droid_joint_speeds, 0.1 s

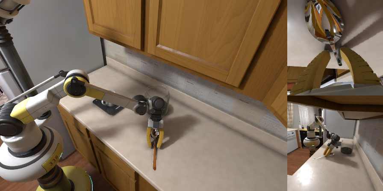R joints -27 64 123 -32 99 104, 701 192 13, 10 -54 -84, 98 18 0, 30. Torso joints 170. Camera 758 -355 859, -18 75 -64, 97 25 2

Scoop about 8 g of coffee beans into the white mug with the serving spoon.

[0.28, -0.30, 0.00, 0.83, -0.32, -0.21, 0.73, 0.000]
